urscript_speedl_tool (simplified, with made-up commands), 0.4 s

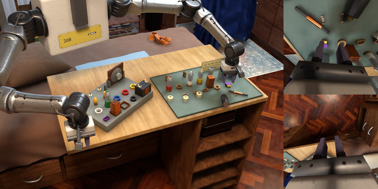R -200 849 781, 0 100 0, -95 0 -32, 25. L 464 974 1357, 0 100 -1, -100 0 -10, 38. Base. Camera 1829, 1 62 78, 100 -1 0

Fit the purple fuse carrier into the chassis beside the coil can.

right: speedl(in_tool([0.000, 0.000, 0.000, 0.00, 0.00, 0.00]), a=5)
right: rq_move(189)
left: speedl(in_tool([-0.017, -0.037, 0.062, 0.00, 0.00, -0.01]), a=5)
left: rq_move(153)
set_base([0.000, 0.000, 0.000])
